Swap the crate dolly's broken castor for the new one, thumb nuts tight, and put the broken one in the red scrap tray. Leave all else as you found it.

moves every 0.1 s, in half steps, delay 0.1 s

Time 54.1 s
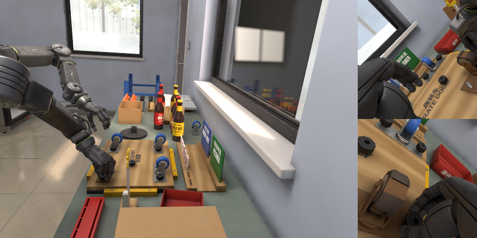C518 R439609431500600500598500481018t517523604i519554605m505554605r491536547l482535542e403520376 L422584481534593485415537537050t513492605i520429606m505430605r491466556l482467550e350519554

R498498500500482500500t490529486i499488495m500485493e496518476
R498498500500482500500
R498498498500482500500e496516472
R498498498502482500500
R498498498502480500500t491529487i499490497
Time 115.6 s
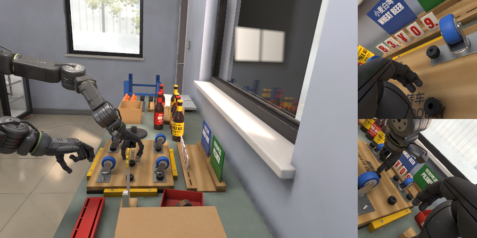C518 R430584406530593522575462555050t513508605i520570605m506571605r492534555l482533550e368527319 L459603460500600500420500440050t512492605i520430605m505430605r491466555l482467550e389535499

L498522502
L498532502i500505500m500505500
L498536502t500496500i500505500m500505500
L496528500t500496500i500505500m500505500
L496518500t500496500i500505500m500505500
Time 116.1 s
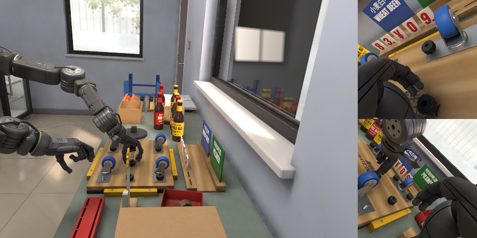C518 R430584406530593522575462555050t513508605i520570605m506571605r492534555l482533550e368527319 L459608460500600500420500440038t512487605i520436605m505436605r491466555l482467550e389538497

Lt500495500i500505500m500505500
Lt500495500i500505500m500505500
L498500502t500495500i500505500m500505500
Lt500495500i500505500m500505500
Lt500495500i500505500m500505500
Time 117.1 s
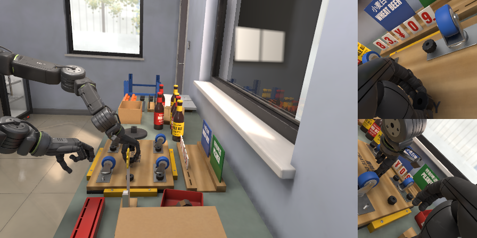C518 R430584406530593522575462555050t513508605i520570605m506571605r492534555l482533550e368527319 L457606459500600500421500438020t513478605i520446606m505446605r491466554l482467549e389537498

L415486493500476500500t502478493i498512496m500511496l501499498e506444504
L407496494500474500500m500511496r500500498e506446496
L409504494500474502500r500500498l500500498e505448486
L418510497500476502500e502450476
L442508500500482502500r500500498l500500498
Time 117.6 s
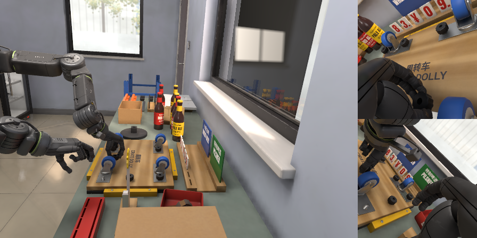C518 R430584406530593522575462555050t513508605i520570605m506571605r492534555l482533550e368527319 L441604457501600500432500427019t513478605i520446605m505446605r492466551l482467546e390526499

hold
L484502501r500500498l500499498
hold
L496500502
Lr500499499l500499499
hold
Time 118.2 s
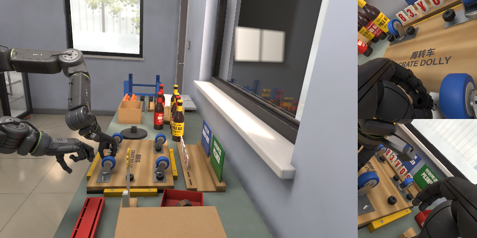C518 R430584406530593522575462555050t513508605i520570605m506571605r492534555l482533550e368527319 L436605457500600500436500423019t513478605i520446605m505446605r492466549l482466544e391521497

L498502502e501496490
L498508502e501496488
L498512500r500499499
L498516500500500500500
L498514502
L498512502
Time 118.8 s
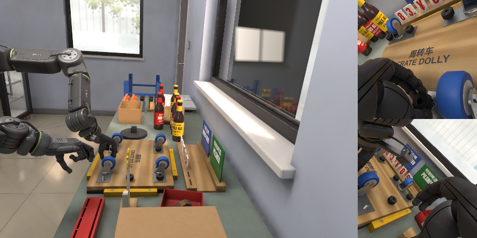C518 R430584406530593522575462555050t513508605i520570605m506571605r492534555l482533550e368527319 L436607457500600500436500423019t513478605i520446605m505446605r492465547l482465543e391521495

hold
L498502502500506500500
L498502502500540500500
L498502500500580500500e492496561
L496502500500612500500e484510599
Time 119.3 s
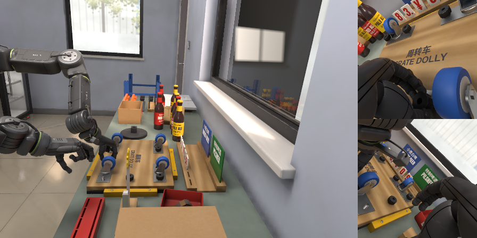C518 R430584406530593522575462555050t513508605i520570605m506571605r492534555l482533550e368527319 L436608457500600500432500427019t513478605i520446605m505447605r492465547l482465543e391522496

L496500500500620500500
L496500500500590500500
L496500500500554500500
hold
hold
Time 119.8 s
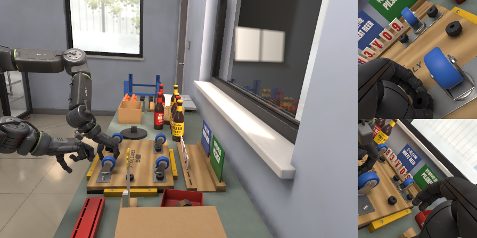C518 R430584406530593522575462555050t513508605i520570605m506571605r492534555l482533550e368527319 L436608457500600501402500482019t513478605i520446605m505447605r492465547l482465543e388522511

hold
hold
Lt501483495i499509498m500508497r500499500
Lt500494499i500503499m500503499
Lt500501500i500499500m500499500r500501500
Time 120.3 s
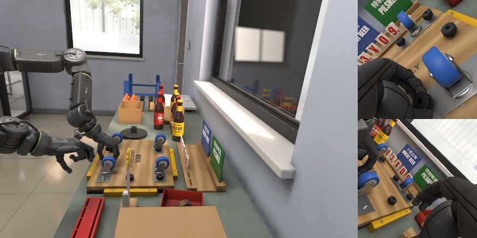C518 R430584406530593522575462555050t513508605i520570605m506571605r492534555l482533550e368527319 L436608457500600501401500486019t513478605i521446606m505446605r492464547l482465543e387522512

Lt500501500m500499500r500501500
Lt500502500i499498500m500498500
Lt500502500i500498500m500498500
Lt500506500i500494500m500494500r500500501l500501501
L498498502i500492500m500491500l500500502
Li500494500m500493500r500501505l500501504
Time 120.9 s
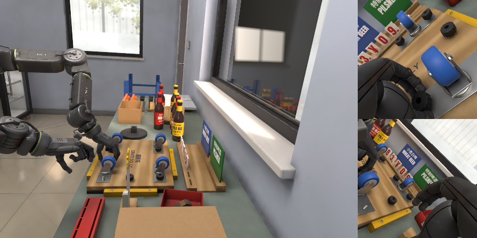C518 R430584406530593522575462555050t513508605i520570605m506571605r492534555l482533550e368527319 L436608457499600501401500486029t513483605i520440606m505441605r492465548l482465543e387522512

Lm500497500r500501504l500501502
Ll501502504
Lr500500502l501501503
Ll501501503
Lt500499500r500500502
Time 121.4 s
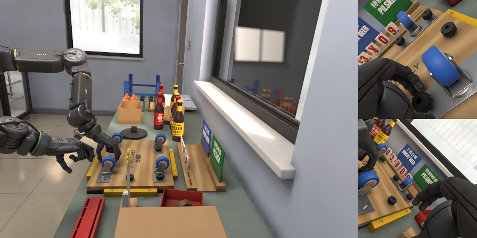C518 R430584406530593522575462555050t513508605i520570605m506571605r492534555l482533550e368527319 L436608457499600501401500486037t513486605i520436606m505436606r492466553l482467549e387522512

Ll500500501
L508500503r500500502
L518500505
L521500513
L517498521
L518498527
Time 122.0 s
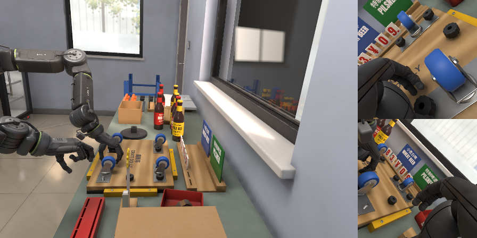C518 R430584406530593522575462555050t513508605i520570605m506571605r492534555l482533550e368527319 L438608458499600500401499486039t514488605i520436606m505436606r492466555l482467550e387522512

L524500525
L529500516t498492499
L532500504t499489499
L529498490t501488499
L523498478t504489499
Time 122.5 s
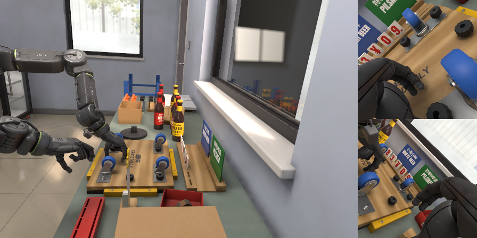C518 R430584406530593522575462555050t513508605i520570605m506571605r492534555l482533550e368527319 L443609461499600501401499486040t508489604i520436606m505436606r492466555l482467550e387523513

L510498469t507491500
L498498466t508495500
L486498469t508500501
L476500475t508505501
L469500486t506509502
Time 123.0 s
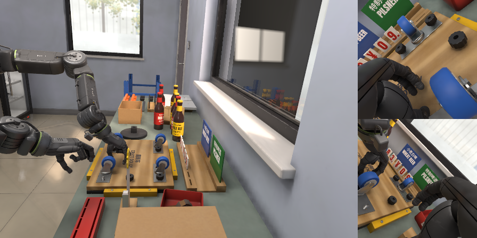C518 R430584406530593522575462555050t513508605i520570605m506571605r492534555l482533550e368527319 L445608456499600501401499486025t513474603i520436606m505436606r492466555l482467550e388524509

L466502498t503511502
L467502512t500513502
L473500524t496512501e493494522
L484500531t494509501e493492522
L496500532t492506500e493492520
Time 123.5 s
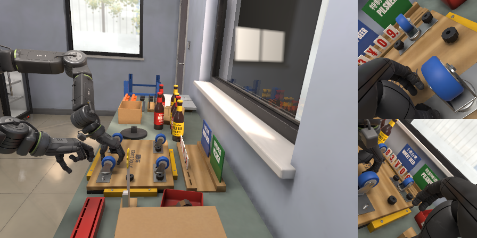C518 R430584405530593522575462555050t513508605i520570605m506571605r492534555l482533550e368527319 L439609456500600500401500486038t521486605i520436606m505436606r492466555l482467550e388524510

L508500532t491502500e495496514
L520498525t492497499
L527498514t494494499
L528498502t497492499
L525498488t501492500
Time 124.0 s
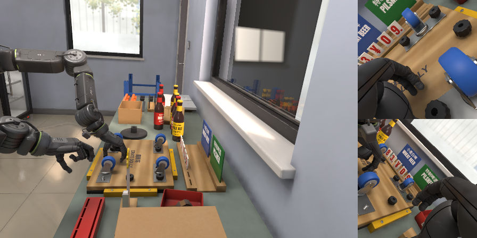C518 R430584406530593522575462555050t513508605i520570605m506571605r492534555l482533550e368527319 L442609461499600501401499486043t508491604i520436606m505436606r492466555l482467550e387523513

L519498479t503493500
L510498471t506493500
L500500468t509494501
L486500467t511498501
L474500474t512503502
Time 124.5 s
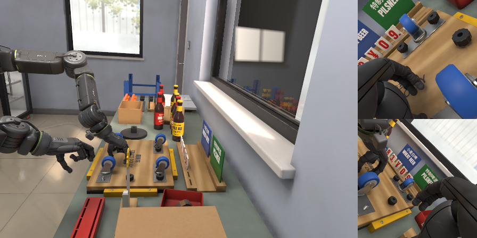C518 R430584406530593522575462555050t513508605i520570605m506571605r492534555l482533550e368527319 L446608458500600501401500486029t506478603i520436606m505436606r492466555l482467550e388524510

L467502484t510508502e502496494
L464502498t507512502
L467502512t502513501
L473502524t498511501
L486500529t496507500
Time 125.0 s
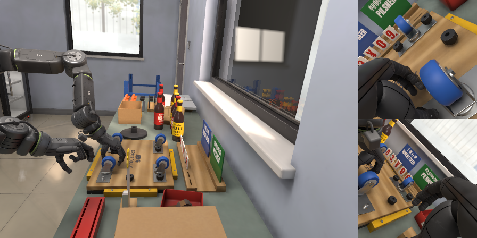C518 R430584405530593522575462555050t513508605i520570605m506571605r492534555l482533550e368527319 L440609455500600500401500486036t521484604i520436606m505436606r492466555l482467550e388523509

L496500532t494504500
L508498530t492500500
L518498525t492497500
L527498514t492493500
L530500504t494490499
